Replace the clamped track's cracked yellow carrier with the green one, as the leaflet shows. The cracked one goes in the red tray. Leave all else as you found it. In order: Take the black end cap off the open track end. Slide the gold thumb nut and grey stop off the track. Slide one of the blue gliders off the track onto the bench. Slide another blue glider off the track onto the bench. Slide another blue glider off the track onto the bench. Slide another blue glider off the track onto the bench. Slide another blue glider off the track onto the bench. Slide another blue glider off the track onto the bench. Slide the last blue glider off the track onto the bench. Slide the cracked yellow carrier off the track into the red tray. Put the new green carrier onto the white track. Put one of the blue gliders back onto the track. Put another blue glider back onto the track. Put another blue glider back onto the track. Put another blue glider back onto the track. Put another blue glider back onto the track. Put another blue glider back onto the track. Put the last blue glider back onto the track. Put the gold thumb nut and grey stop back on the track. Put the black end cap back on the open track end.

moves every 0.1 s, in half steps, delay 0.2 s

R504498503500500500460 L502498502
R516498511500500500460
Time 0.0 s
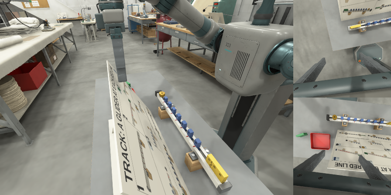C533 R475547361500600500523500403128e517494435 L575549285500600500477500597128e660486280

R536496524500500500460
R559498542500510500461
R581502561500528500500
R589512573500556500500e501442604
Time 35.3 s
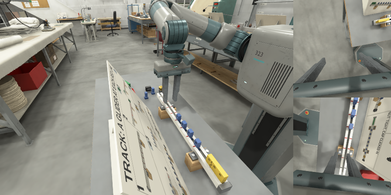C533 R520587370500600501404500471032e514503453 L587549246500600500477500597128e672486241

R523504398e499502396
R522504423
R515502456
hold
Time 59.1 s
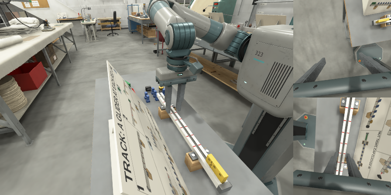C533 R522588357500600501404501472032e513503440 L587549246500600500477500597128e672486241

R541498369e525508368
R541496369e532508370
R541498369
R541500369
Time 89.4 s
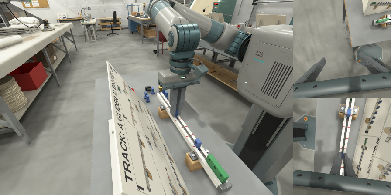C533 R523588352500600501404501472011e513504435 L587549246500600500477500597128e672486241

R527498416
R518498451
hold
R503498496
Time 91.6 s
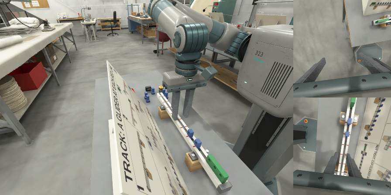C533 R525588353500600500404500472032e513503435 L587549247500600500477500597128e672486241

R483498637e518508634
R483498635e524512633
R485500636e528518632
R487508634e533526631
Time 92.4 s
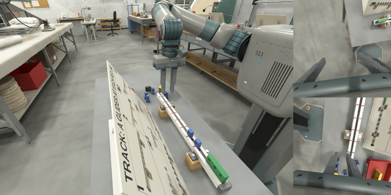C533 R520589397500600499404500472032e520507482 L587549246500600500477500597128e672486241

R506510522
hold
hold
hold
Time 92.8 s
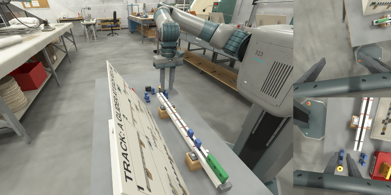C533 R520592408500600500404500472032e524511492 L587549247500600500477500597128e672486241

hold
R502514502
R502530502
R502542502
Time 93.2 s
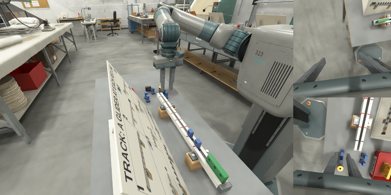C533 R520593408500600500404500472032e524511492 L587549246500600500477500597128e672486241

R502540500
R502528500
R502514500
hold
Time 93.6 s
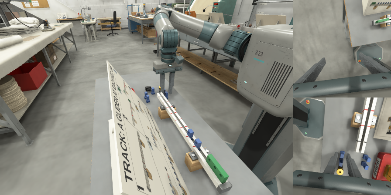C533 R520599408500600500404500472032e522515491 L587549246500600500477500597128e672486241

hold
hold
R502498502500500500468
hold
hold
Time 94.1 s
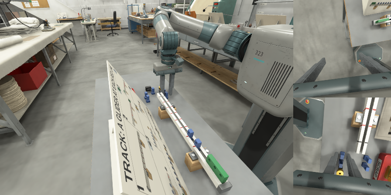C533 R520600408500600500404500472032e522516491 L587549246500600500477500597128e672486241

hold
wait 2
R498480500
R491462496e507476497
R466442487e506468491
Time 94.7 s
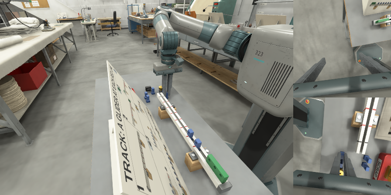C533 R520600408500600500404500472011e522516491 L587549246500600500477500597128e672486241

R446438477e498468477
R439446467
R450462463
R474480466500500502500
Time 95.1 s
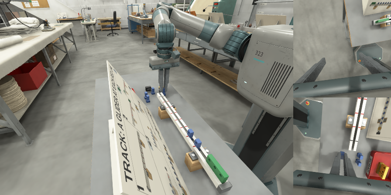C533 R514591405500600500404500472011e522512490 L587549246500600500477500597128e672486241

R491490474
R504496480
R505498485
R506500489
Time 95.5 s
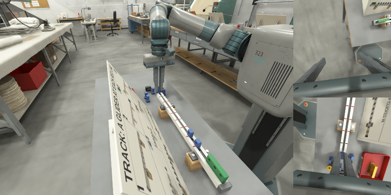C533 R510588400500600500404500472011e520509484 L587549246500600500477500597128e672486241

hold
R502498498
hold
hold
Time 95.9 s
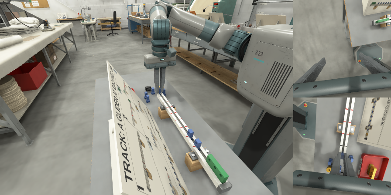C533 R510588397500600500404500472011e519509481 L587549246500600500477500597128e672486241

hold
R509498477
R519498449
R528498412e475480409
R535498387e472478384
R540498371e476478369
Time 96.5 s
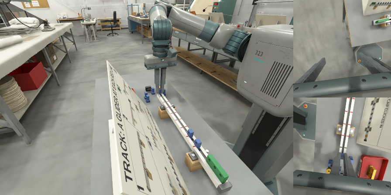C533 R511588394500600500404500472011e518508478 L587549247500600500477500597128e672486241

R541498366e479484363
R542498364e485488360
R542498364e491494362
R541498366e499496363
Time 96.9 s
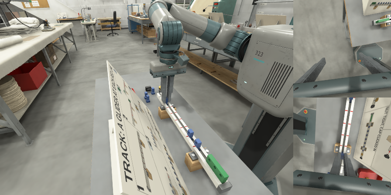C533 R517588374500600501404500472011e514504457 L587549246500600500477500597128e672486241

R540498371
R535498389
R528498414
R519498449
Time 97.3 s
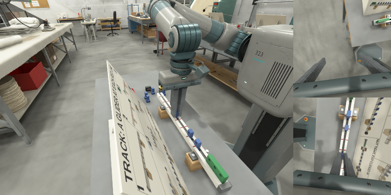C533 R524588351500600501404500472011e513503433 L587549246500600500477500597128e672486241

hold
hold
hold
hold
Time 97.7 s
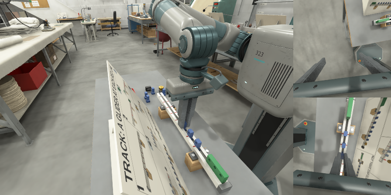C533 R527588339500600500404500472011e515504422 L587549246500600500477500597128e672486241

hold
R502498502500500500521
hold
hold
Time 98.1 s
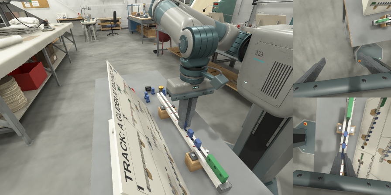C533 R527588339500600500404500472011e515504422 L587549246500600500477500597128e672486241

hold
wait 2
R493498525
R483496552
R470494588
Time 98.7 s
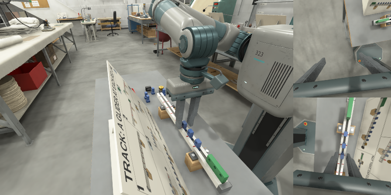C533 R527588339500600500404500472032e515504422 L587549246500600500477500597128e672486241

R457494612e492498611
R448496624
R444498627
R442498625
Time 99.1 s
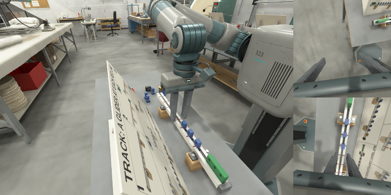C533 R523588351500600500404500472032e513504434 L587549246500600500477500597128e672486241

R442498625
R440500627e515516619
R440500627
R436508624
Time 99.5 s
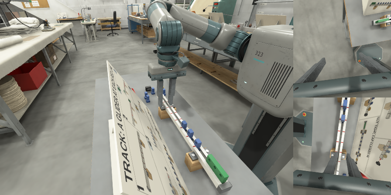C533 R513587372500600499404500472032e513506456 L587549246500600500477500597128e672486241

R438516614
R443526592
R454528568
R472520539
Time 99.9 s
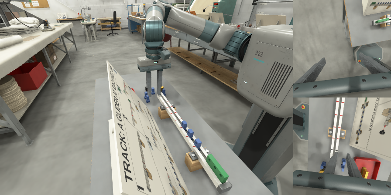C533 R503589392500600499404500472032e517510476 L587549246500600500477500597128e672486241

hold
R497500505
hold
hold
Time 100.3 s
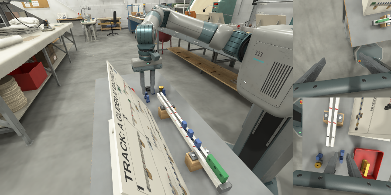C533 R496593401500600500404500472032e518514483 L587549246500600500477500597128e672486241

hold
R502514502
R502530502e495512497
R502544502e493518496
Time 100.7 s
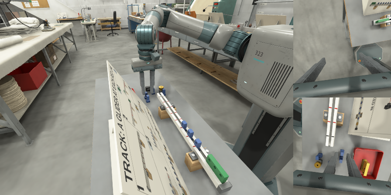C533 R496592401500600500404500472032e518514483 L587549246500600500477500597128e672486241

R502542502
R502528500
R502514500
hold
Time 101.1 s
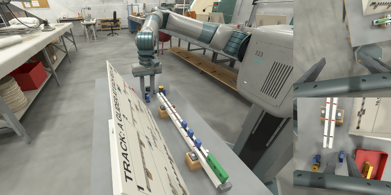C533 R496599401500600500404500472032e517516482 L587549246500600500477500597128e672486241

hold
hold
R502498502500500500468
hold
hold
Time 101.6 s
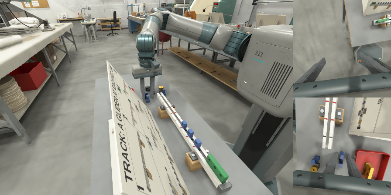C533 R496600401500600500404500472032e517517482 L587549246500600500477500597128e672486241

hold
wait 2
R505480503
R514460503
R537442508
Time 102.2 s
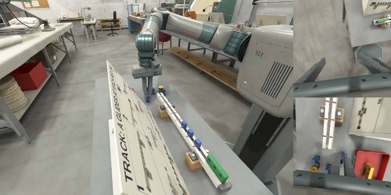C533 R496600401500600500404500472011e517517482 L587549246500600500477500597128e672486241

R562438508
R571448504
R564462497e512470502
R543480488e504478491
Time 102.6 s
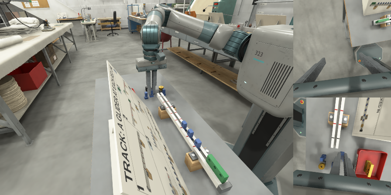C533 R503591402499600500404499472011e519513484 L587549246500600500477500597128e672486241

R526492483
R514498482
R507498483
hold
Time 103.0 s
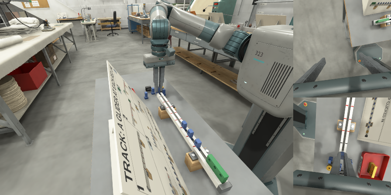C533 R510588400500600500404500472011e520509483 L587549246500600500477500597128e672486241

R503498495
hold
hold
R502498502
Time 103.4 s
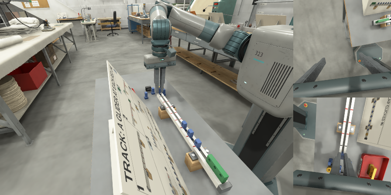C533 R510588397500600500404500472011e520509481 L587549246500600500477500597128e672486241

hold
R506498493
R509498473
R519498445
R525498417
R533498397e474482397
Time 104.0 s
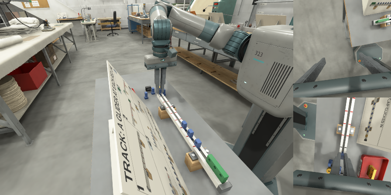C533 R511588395500600500404500472011e519509480 L587549247500600500477500597128e672486241

R535498387e476480385
R537498385e481482382
R537498385e485488383
R537498387e491492384
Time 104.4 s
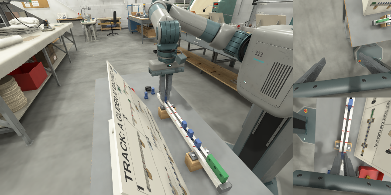C533 R517588375500600501404500472011e514505459 L587549246500600500477500597128e672486241

R535498387e495496383
R533498398e501496396
R527498418
R517498446498500502500
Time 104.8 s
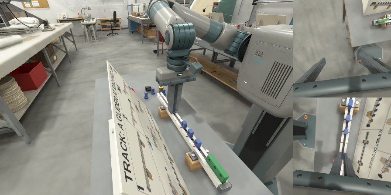C533 R522588358500600501404500472011e513504443 L587549246500600500477500597128e672486241

R509498473
hold
hold
hold
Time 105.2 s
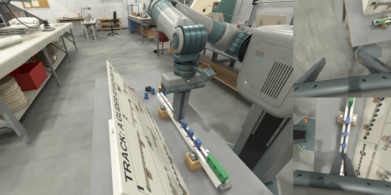C533 R525588349500600500404500472011e514503432 L587549246500600500477500597128e672486241

hold
R502498502500500500521
hold
hold
hold
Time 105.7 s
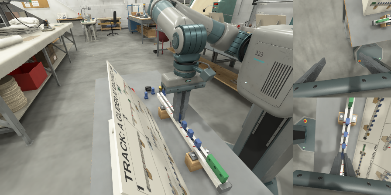C533 R525588349500600500404500472023e514503432 L587549246500600500477500597128e672486241

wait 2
R495498525
R490496551
R482494588
R481494613
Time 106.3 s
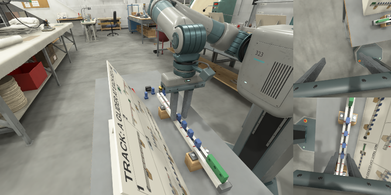C533 R524588352500600500404500472032e513503435 L587549246500600500477500597128e672486241

R484496629e505506626
R489498635e512506631
R493498635e520508633
R493500635e526512634
